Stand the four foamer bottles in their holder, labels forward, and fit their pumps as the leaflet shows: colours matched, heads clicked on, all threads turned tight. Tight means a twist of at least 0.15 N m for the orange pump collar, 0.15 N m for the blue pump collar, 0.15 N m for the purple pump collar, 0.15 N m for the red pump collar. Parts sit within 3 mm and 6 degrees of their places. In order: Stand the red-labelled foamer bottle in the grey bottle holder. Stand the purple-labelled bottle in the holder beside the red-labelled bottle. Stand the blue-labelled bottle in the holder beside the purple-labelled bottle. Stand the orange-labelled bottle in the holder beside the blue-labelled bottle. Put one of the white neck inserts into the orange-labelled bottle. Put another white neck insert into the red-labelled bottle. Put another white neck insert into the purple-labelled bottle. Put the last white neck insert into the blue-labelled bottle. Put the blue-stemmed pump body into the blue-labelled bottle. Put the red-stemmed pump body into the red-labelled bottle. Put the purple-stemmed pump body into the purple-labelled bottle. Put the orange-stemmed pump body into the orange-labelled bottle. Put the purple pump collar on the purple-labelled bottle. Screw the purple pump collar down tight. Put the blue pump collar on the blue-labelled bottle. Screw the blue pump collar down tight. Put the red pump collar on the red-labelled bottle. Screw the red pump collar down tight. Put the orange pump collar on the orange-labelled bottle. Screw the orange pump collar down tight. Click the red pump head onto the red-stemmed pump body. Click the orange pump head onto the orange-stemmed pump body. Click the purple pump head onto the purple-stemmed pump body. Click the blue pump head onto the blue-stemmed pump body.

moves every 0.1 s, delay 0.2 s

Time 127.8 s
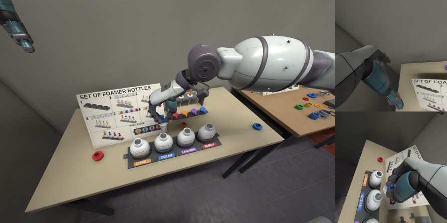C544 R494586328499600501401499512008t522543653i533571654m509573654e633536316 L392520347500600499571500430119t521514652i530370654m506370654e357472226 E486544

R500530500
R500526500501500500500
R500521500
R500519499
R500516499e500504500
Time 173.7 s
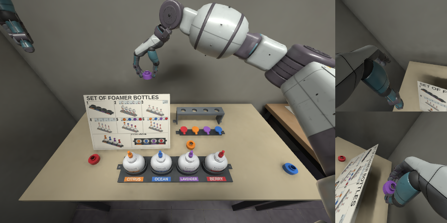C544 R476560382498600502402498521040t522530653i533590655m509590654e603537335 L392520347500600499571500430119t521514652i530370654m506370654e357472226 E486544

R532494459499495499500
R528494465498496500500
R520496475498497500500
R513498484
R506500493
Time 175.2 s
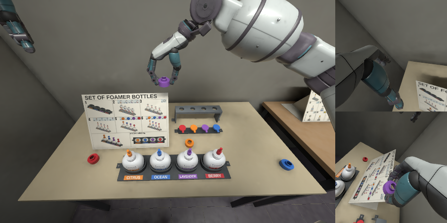C544 R496557356499600500401499512040t522530653i533590655m509590654e624538321 L392521347500600499571499430119t521514652i530370654m506370654e356471224 E486544

B446535455
B448533456
B454530461
B462524468
B473517477
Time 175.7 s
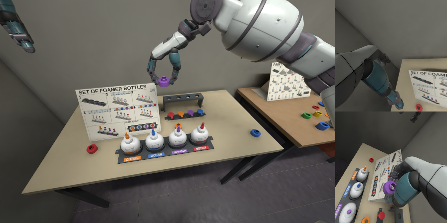C544 R496556356499600501401499512040t522530653i533590655m509590654e625538324 L392520347500600499571500430119t521514652i530370654m506370654e357472227 E486544

B486509488
hold
hold
hold
hold
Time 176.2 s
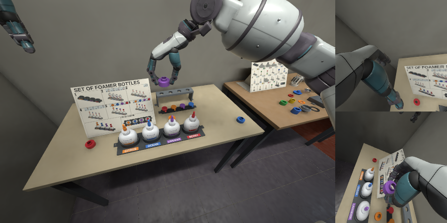C544 R496555357499600502401498512040t522530653i533590655m509590654e625538324 L392520347499600500571500430119t521514652i530370654m506370654e357472227 E486544

hold
hold
hold
hold
hold
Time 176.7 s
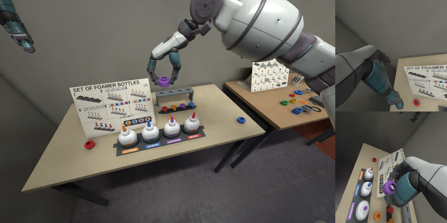C544 R496556356499600501401499512040t522530653i533590655m509590654e625538323 L392520347500600499571500430119t521514652i530370654m506370654e357472227 E486544

hold
R502504498500499500500
R503511497500498500500
R507523497499495500500
R510533498499493500500
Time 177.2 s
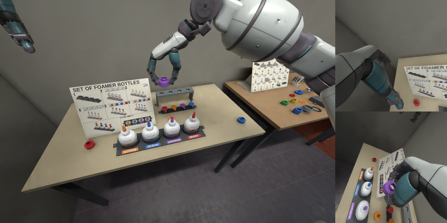C544 R496556356499600501401499512040t522530653i533590655m509590654e625538323 L392520347500600499571500430119t521514652i530370654m506370654e357472226 E486544

R513543497499491499500
R514548495499490499500e512519490
R514550493498490499500e513518489
R514549494498491500500e511518489
R511543495499492500500e508518491
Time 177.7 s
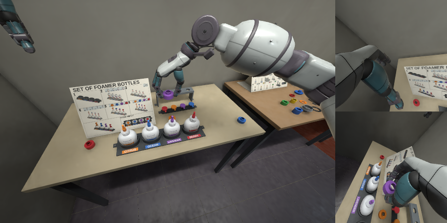C544 R501574354500600500400500499040t522530653i533590655m509590654e629546319 L392520347500600499571500430119t521514652i530370654m506370654e357472226 E486544

R508537497499494499500e505514494
R504526498e502509497
R501515500500499500500e502505498
R500506500
hold
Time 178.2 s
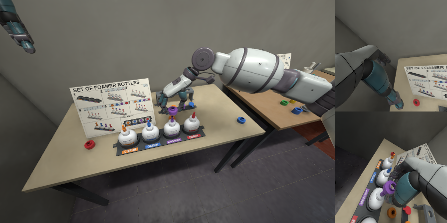C544 R506594352501600498401500487040t522530653i533590655m509590654e633554315 L392521347500600499571500430119t521514652i530370654m506370654e356472226 E486544

hold
hold
hold
R500504500
R500509500
R500517500
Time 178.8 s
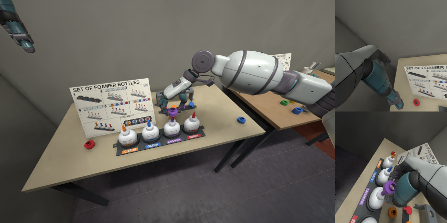C544 R506596352500600498401500487040t522530653i533590655m509590654e633554315 L392520347500600499571500430119t521514652i530370654m506370654e357472226 E486544

R500522500
R500525499
R500524499
R500519500
R500515500t502516497i499491498m500493499
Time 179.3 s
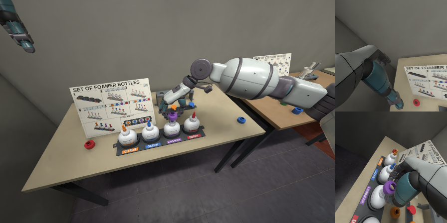C544 R506604352500600498401500487040t522530653i533590655m509590654e633558314 L392520347500600499571500430119t521514652i530370654m506370654e357472226 E486544

R500510500e501500499
R500507500
R500505500
hold
hold
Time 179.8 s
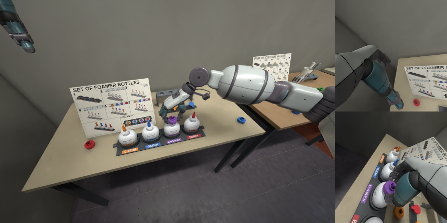C544 R506611353500600498401500487040t522529653i534590654m509590655e633560314 L392520347500600499571500430119t521514652i530370654m506370654e357472226 E486544

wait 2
R501501500
R501498500501500499500
R500496500502500499500
R499497499503500499500
R499499499504500500500
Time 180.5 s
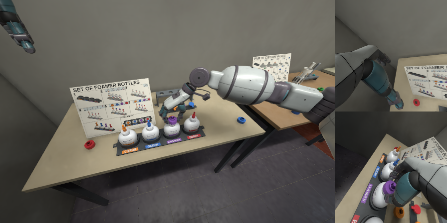C544 R507611353500600498401500487040t522529653i534590654m509590655e634560314 L392521347500600499571500430119t521514652i530370654m506370654e357472226 E486544

R500503499
R501505500501500500500
R501505500
R500503501
R500502500
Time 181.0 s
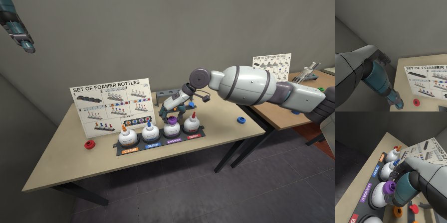C544 R506611352501600503401501487040t522529653i534590654m509590655e634560313 L392520347500600499571500430119t521514652i530370654m506370654e357472226 E486544

hold
hold
hold
R500501500
R500503500499501501500
